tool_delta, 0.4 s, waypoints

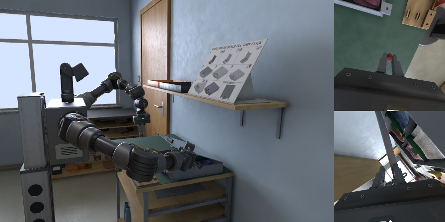R 107 431 1262, 6 12 99, -43 90 -8, 25. L -167 439 1607, 2 100 -5, -93 0 -37, 14. Base. Camera 1381, 0 17 99, 100 -1 0

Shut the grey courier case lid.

R501533496499495484499 L500500500500500500495 B500500500
